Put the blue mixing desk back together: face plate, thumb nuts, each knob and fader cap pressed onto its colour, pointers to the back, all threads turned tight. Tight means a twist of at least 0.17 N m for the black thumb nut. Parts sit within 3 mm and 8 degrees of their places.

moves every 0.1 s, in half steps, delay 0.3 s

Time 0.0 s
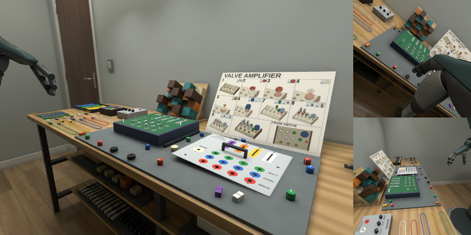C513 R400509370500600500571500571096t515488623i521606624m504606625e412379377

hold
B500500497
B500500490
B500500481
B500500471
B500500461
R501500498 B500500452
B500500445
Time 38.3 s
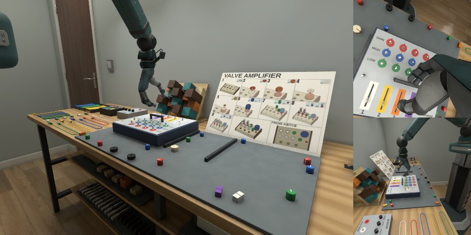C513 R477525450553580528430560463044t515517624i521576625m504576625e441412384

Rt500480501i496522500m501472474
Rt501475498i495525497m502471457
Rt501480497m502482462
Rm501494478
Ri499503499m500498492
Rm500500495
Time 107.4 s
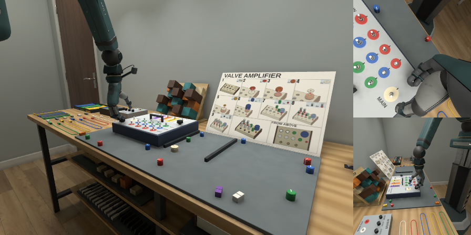C513 R441539450531580552459560432048t515511624i520573624m504574623e425410392

R511522481500614500500i502519501m501517504
R508524479500614500500i502520501m501518504
R504524477499614502500i503521500m501518503
R502526478497614501500i503521500m501518503
R497528477497614501500i503522499m501518502
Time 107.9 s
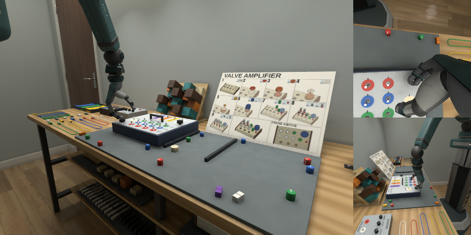C513 R443539446560580503420560497051t515511624i520576625m504577624e425412393

R494530478496616502500m501518502
R492530482496616502500i502522498
R490530485495614501500i502522498m500517502
R488530488494614503500i502523498m499517502
R487530490494614503500i501523498
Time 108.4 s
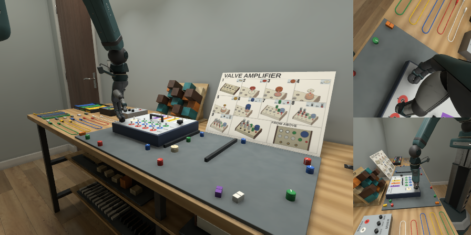C513 R440538441526581448466558574055t515511624i522580625m505582625e428412392

R489530496494614503500i501524498
R489530498493614505500m498518503
R491530499491614504500i500525498
R494530503491614504500m497518503
R495530504493614505500i499525497m497519502
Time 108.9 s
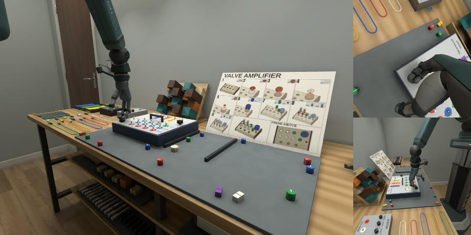C513 R434538441472582450539557573055t515511624i522580625m506582625e429410391

R498530503493614505500i499526497m496520502
R501530503493612505500
R503530502493610505500i500527496m496521501
R506530501493610505500m497522501
R507530500494612503500i500528496m497523501
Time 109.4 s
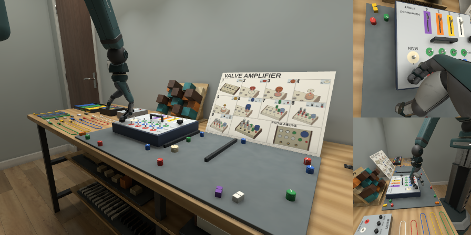C513 R432538447441580500580559505055t515511624i521580626m505580626e429408391

R509530496494612503500i500528496
R510532494495610501500i500529496m497524500
R512530491496610502500i501529496
R511530490497604501500i501530496m497525500
R506530490497566501500
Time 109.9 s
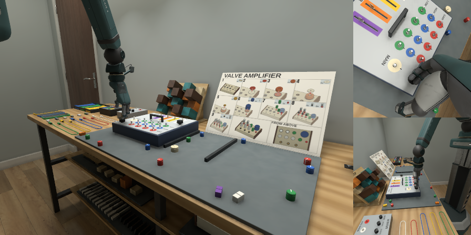C513 R436538452471579554539561431055t515511624i520580625m504580626e427408391

R502532489497526501500i502531496m498525500
Ri502531495
R497532489m498525499
R497528489497498501500i503531495m498525499
R497512494497486501500i503532495m498526499
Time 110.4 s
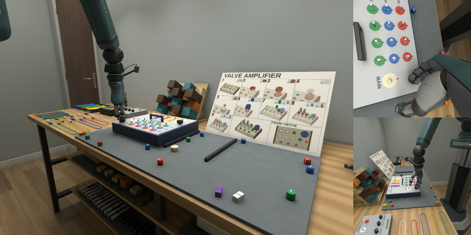C513 R439538453500579561500561421056t515511624i520581625m504581626e426409392

R498496496498478499500i503532494
R499494495500484500500i502528494
R500502493500486500500i501519495m500512500
R495504497500450500500i499490502m501506500
R489504496500410500500i498475505m501504500
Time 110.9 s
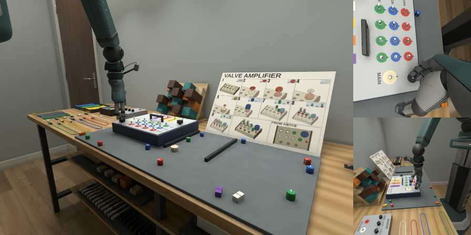C513 R438536453493580559509560420076t515510624i523606622m502596626e426407391

R488506493502390501500i498475504m502501500
R489506491502386501500i499484501m502498500
R490504489502384501500i500493500m502496501
R490504489502384501500m501495501
R494502487502386501500m501494500
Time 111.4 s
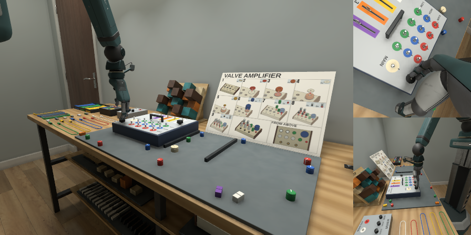C513 R434536451458580542556560443065t515510624i521587625m503595626e427406390

R497502485500386500500m500494500
R500502484500384500500m500494499
R503502483500384500500m499495499
R508500486500384500500
R512500488500384500500
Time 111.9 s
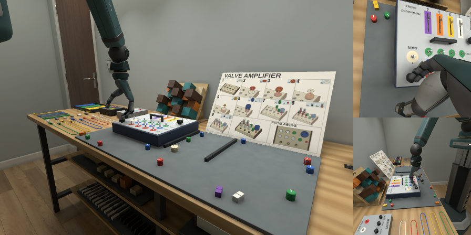C513 R432536444444580477574560530059t515511624i521583625m505586626e429408391

R512500491500382500500
R514502492500382500500
R515502497500380500500
R516502500500380500500
R515502502500382500500
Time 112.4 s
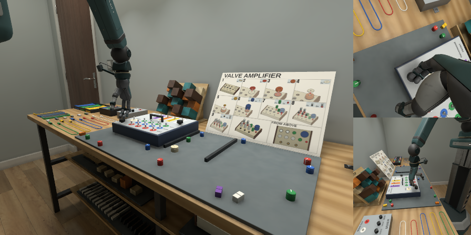C513 R437536440495580440507560579057t515511624i521583625m504583625e429410392

R515500506500380500500
R513500510500380500500
R511500513500380500500
R508500514500380500500
R505500515500382500500
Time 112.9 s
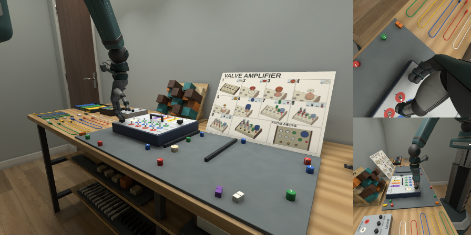C513 R443537442548580464436560548057t515511624i521583625m504583625e427411392

R501502514500382500500
R496502514500382500500
R492500514500382500500
R492500514500392500500
R495500509500432500500
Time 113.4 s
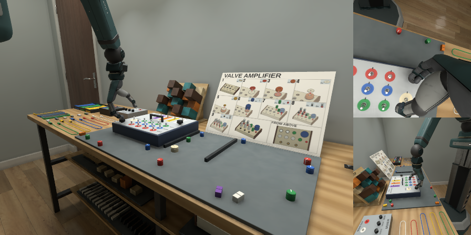C513 R444537449551580533433560457057t515511624i521583625m504583625e425409392

hold
R500500500500496500500
hold
hold
R499514497
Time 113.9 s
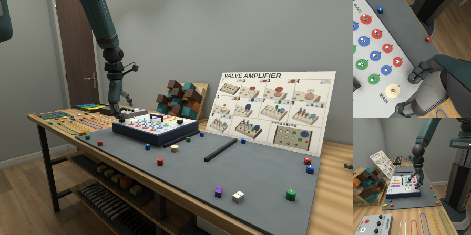C513 R442537451528580554464560429057t515511624i521583625m504583625e425408391

R499528495
R499526495
R502526497500508500500i500505501m500505501
R506524497500546500500i500509501m501508502
R510520494500586500500i500512502m501511503
R511520490501608498500i501515502m501513504
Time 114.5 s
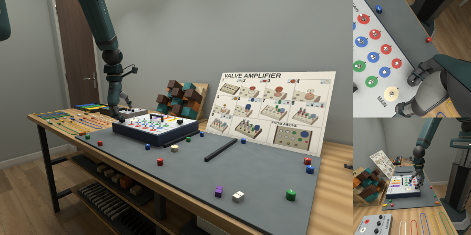C513 R441539450528580553463560429050t515511624i521575624m504576623e425410392

R511520485501614498500i501517501m500515504
R509520484501614498500i502519501m500516504
R507522483500614500500i502520500m500516504
R503524483500614500500i502521500m499517504
R501524482500616500500i503521499
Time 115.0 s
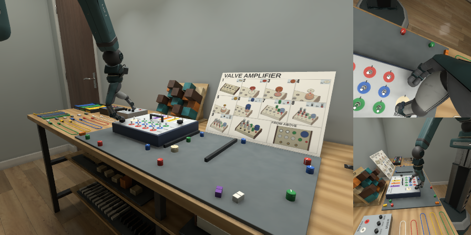C513 R443539446558580514423560480050t515511624i520574625m505577623e425412393

R498526483497616501500i503522499m498517504
R494526483497616501500i503523498m498518503
R490526485497616501500i503523498
R488528488496616502500i503524498m498518503
R488528493495616501500i503524498m497518503
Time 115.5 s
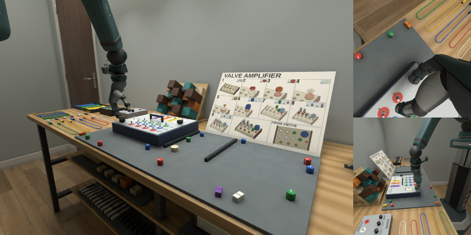C513 R441539441542580458445560558053t515511624i520578625m505580624e427413393

R487528495494616503500i503525498m497519503
R488528497494616503500
R488528497494614503500i503525497m496519502
R488530500493614505500i502525497m496519502
R490530501491614504500i502525497m496519502
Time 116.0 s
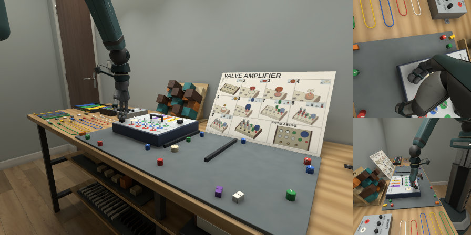C513 R436538441483582445523558578055t515511624i521580625m505581625e429411392

R492530502491614504500
R494532503491612504500
R495532501493612505500
R497534501493612505500i501523497
R497534501493612505500
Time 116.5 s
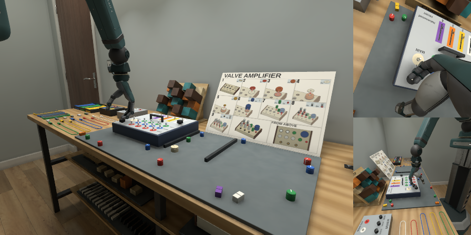C513 R433538445444581482576558529058t515511624i522583625m504583625e429409391

R499534502494612503500
R501534498494610503500
R501534498495610501500i500523497m496516502
R502534497497612501500
R503534495497604501500
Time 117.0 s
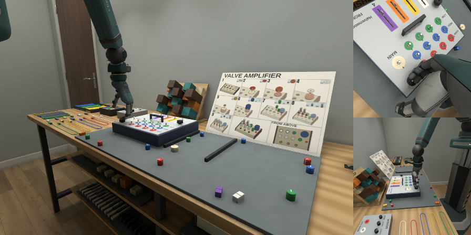C513 R435538451457579543558561446058t515510624i522583625m504584625e428408391

R499534495497566501500
R495534497500526500500
hold
Ri500523498m496516502
R494530499
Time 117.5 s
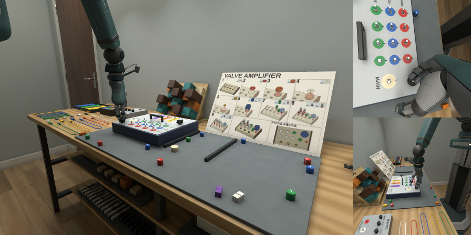C513 R439538452497580559503559420058t515510624i522583625m504583626e426409391

R494514499i499523497
R494496499i499523497m497516501
R499480495503490499500m498513500
R506472494503474499500i500514497m499509499
R516470496502448501500i500489502m501497499
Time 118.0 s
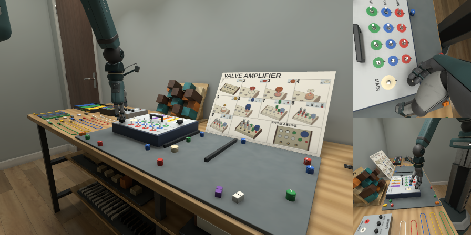C513 R439537452499580559501559420062t515510624i521587626m503587627e425407391

R522478494500424500500i500480503m503488499
R527492490500410500500i500481502m503487499
R529498487500404500500i500489500m502491499
R531500483500402500500
R531502483502402501500m500498499
